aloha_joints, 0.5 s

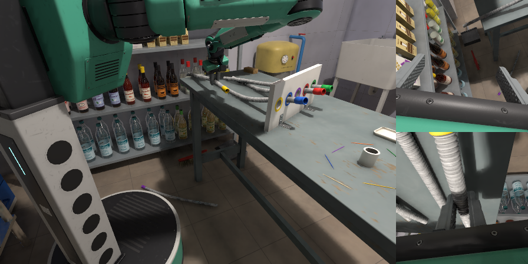R joints 95 58 -114 118 -115 51 18, 569 -243 859, 38 20 -90, -74 64 -17, 18. L joints 66 65 -23 113 -87 88 -28, 560 344 1221, 58 -45 -68, -81 -43 -40, 110. Torso joints 596. Camera -357 -623 1148, 77 40 -50, 44 -90 -3
[1.145, 1.134, -0.398, 1.970, -1.515, 1.531, -0.488, 1.00, 1.666, 1.011, -1.993, 2.059, -2.000, 0.892, 0.316, 0.16, 0.596]

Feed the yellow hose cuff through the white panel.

[1.137, 1.136, -0.398, 1.972, -1.517, 1.526, -0.490, 1.00, 1.624, 1.206, -2.059, 2.150, -2.090, 0.831, 0.234, 0.00, 0.598]
